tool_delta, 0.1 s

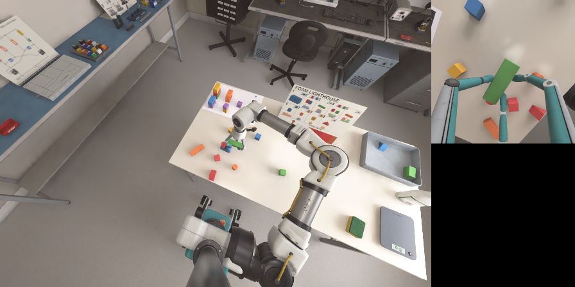R 120 877 392, 0 100 0, -37 0 -93, 45, tips 0 -30 199, 25 14 200, -24 14 199. Camera 987, 0 91 42, 100 0 0

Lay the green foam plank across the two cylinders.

R451510504501499508485t500505499i498496500m502497499
